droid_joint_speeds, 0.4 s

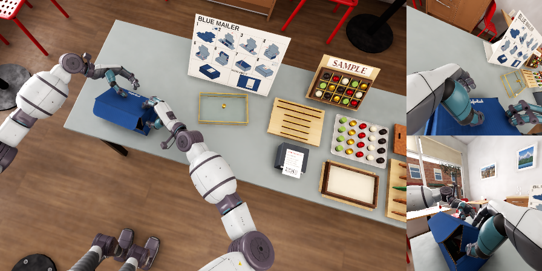R joints 61 45 -66 98 104 -15 -9, 697 -6 925, -1 74 -67, 82 39 42, 52, tips 21 22 153, 30 94 154, 5 95 155. L joints 60 31 -36 69 88 -69 37, 797 123 904, -39 -81 -43, -85 13 51, 70, tips 21 -13 153, 30 -103 155, 6 -103 154. Torso joints 519. Base. Camera 375 -328 1936, 29 6 -96, 29 -96 2

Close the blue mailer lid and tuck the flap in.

[0.00, 0.00, 0.00, 0.00, 0.00, 0.00, 0.00, 0.58, 0.000, 0.000, 0.000, 0.000, 0.000, 0.000, 0.000, 0.000, 0.000, 0.00, -0.02, 0.00, -0.08, 0.06, -0.10, 0.18, 0.42, 0.000, 0.000, 0.000, 0.000, 0.000, 0.000, 0.000, 0.000, 0.000, 0.000, 0.000, 0.000, 0.000]
